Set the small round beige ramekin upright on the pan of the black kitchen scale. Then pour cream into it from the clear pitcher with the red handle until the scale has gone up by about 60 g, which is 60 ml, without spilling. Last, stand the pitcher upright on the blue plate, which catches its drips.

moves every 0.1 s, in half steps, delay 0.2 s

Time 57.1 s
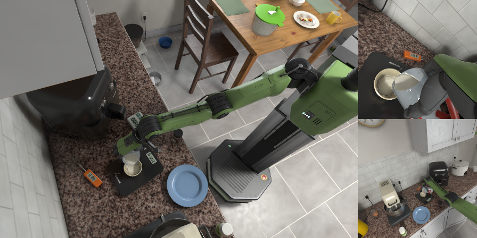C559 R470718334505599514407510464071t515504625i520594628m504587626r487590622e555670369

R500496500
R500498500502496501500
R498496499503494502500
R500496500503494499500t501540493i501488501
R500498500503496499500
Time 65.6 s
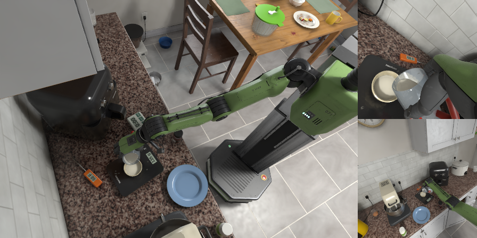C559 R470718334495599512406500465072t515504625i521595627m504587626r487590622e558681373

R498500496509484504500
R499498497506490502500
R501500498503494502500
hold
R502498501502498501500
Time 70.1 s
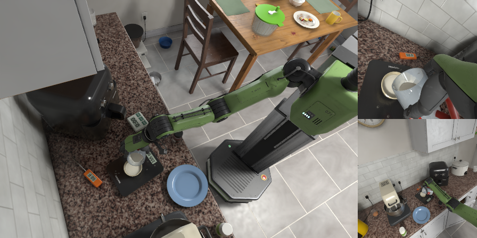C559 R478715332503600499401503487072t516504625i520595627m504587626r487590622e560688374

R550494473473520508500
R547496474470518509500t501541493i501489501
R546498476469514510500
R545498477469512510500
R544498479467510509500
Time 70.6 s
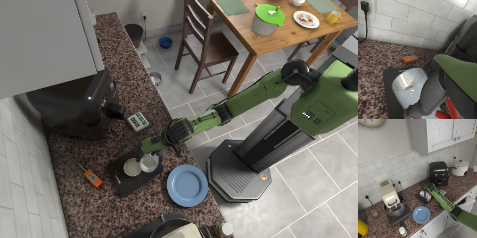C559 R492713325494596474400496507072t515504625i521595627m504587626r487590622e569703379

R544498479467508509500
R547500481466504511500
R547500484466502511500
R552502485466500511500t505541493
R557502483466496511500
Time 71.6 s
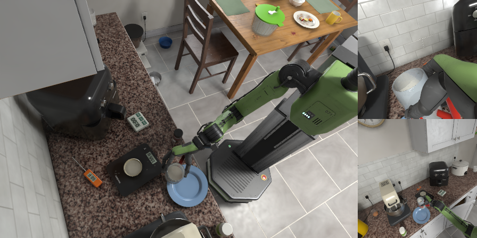C559 R520713313479560423402487516072t514504625i521595627m504587626r487590622e596726395

R542532488497492501500
R524530493
R512522496t506541493
R505510496500498500500
R504502498
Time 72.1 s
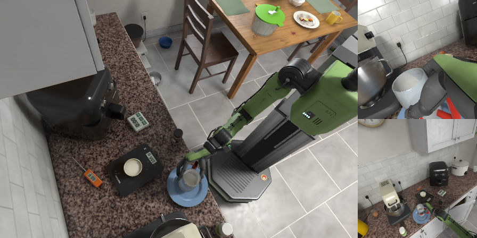C559 R534720309485552416401486509072t514504625i521595627m504587626r487590622e611731397

hold
hold
hold
R500498500
R498498499
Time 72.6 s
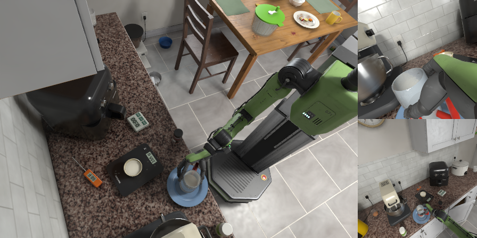C559 R535722308485552416401486509072t515504625i521595627m504587626r487590622e612732397

hold
hold
R500498500
hold
hold
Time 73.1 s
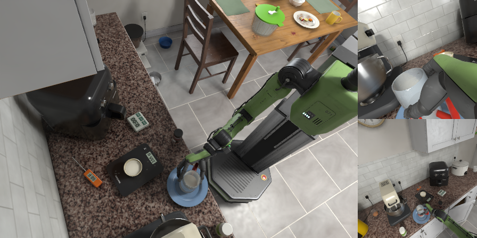C559 R534722308485552416401486509072t515504625i521595627m504587626r487590622e612731397

R500502500
R502504501
R502508501
R502510501
R502508501
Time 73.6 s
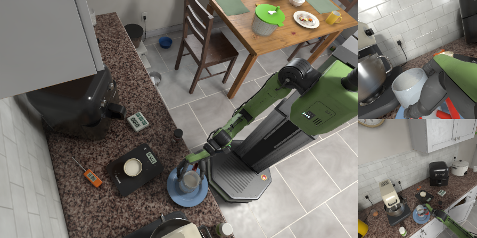C559 R534723308485553416401486509072t515504625i521595627m504587626r487590622e612732397

R503506499t502532497i499491501m500490499
Rt501511500i500497501m500497500
R500500500t500499500i500501500m500501500r500501500
Rt500498500i501502499m500502500r500503500
Rt501498500m500503500r500504500
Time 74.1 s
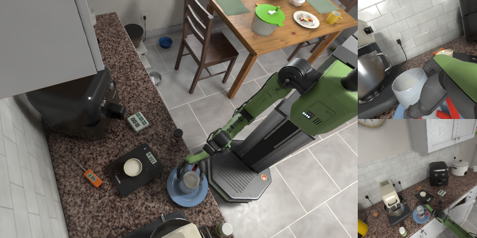C559 R535725308486552416401486508073t515503625i521595627m504587626r487590622e613732397

Rt501497501m500504500r500505500
Rt501492499i500507498m500514499r500510500
Rt501491498i500512497r500509500
Rt500494498i500514495r500507500
Ri500508498
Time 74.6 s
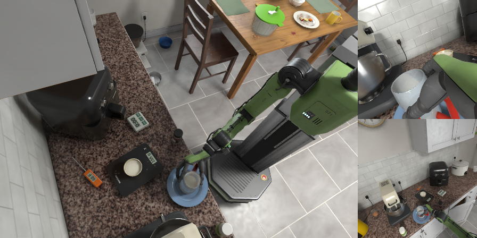C559 R534725308485552416401486508083t515496625i521595627m504595626r487598622e613732397

hold
hold
Ri500499500
Ri500497501
Ri500498501
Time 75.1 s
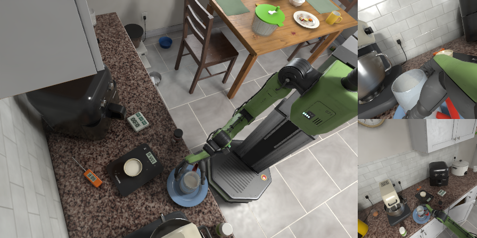C559 R534725308485552416401486508096t515490623i521606624m504603625r487605622e613732397

hold
hold
hold
hold
hold
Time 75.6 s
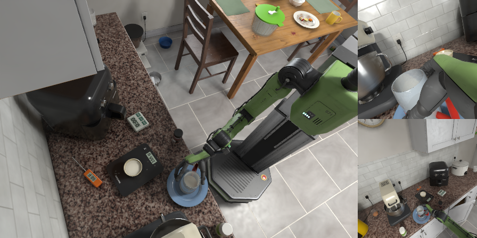C559 R534725308485552416401486508096t515490623i521604625m504603625r487605622e613732397

R502500501t500498500i500502499m500502500r500501500
R503496509m500503500r500502500
R505490521500502500500t500498500
R506480541500504500500
R509472557500506500500
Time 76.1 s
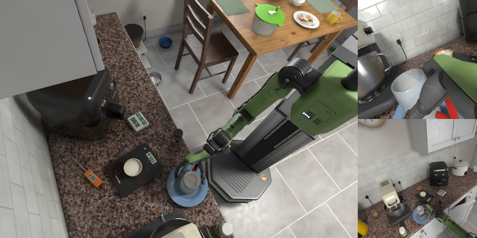C559 R535724309485552416401486509096t515488623i521602625m504605625r487606622e613732398

R513466569500506500500
R514466572500506500500
R510472556500504500500
R506482533500502500500
R504492512
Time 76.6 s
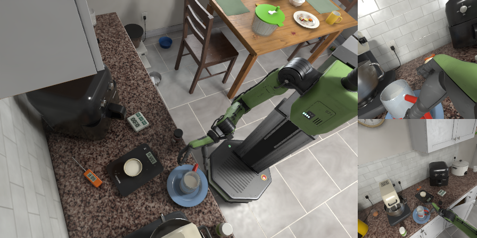C559 R537717325481553417402486513096t515488623i521601626m504606625r487607622e609729416

hold
hold
hold
hold
hold
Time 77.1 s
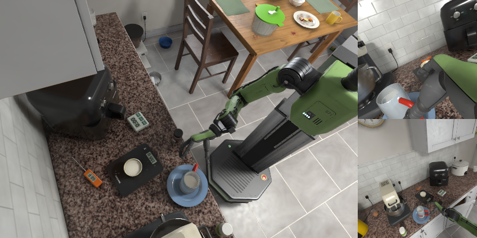C559 R538715329480553417402486514096t515488623i521601626m504606625r487607622e607727422

R500500500
hold
hold
hold
hold
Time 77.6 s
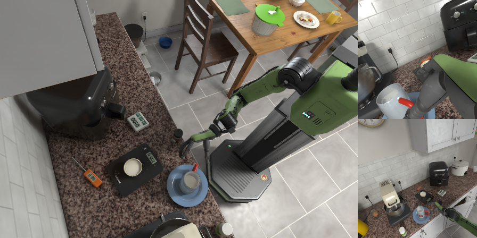C559 R538715329480552417402486514096t515488623i521601626m504606625r487607622e607727422

hold
hold
hold
hold
hold
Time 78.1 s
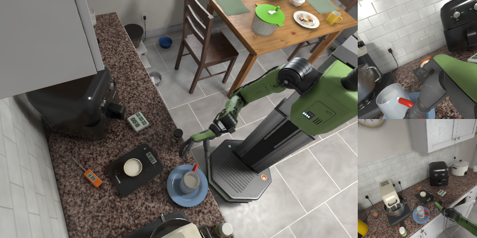C559 R538715329480552417402486514096t515488623i521601626m504606625r487607622e607727422

hold
hold
hold
hold
hold
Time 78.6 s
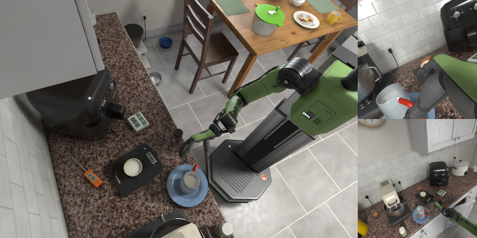C559 R538715329480552417402486514096t515488623i521601626m504606625r487607622e607727422

done
